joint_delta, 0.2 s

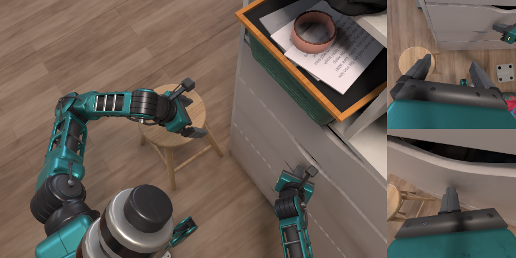R joints 65 20 -86 77 35 -42 -132, 621 -2 692, 65 35 -67, 47 -88 0, 0. L joints 36 58 -17 132 -117 99 36, 427 265 870, 53 -11 -84, -21 -98 0, 94. Torso joints 39. Camera 245 -85 1721, 17 35 -92, 82 -57 -6

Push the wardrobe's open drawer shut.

R503493499483507507492501 L500500499499500500499500
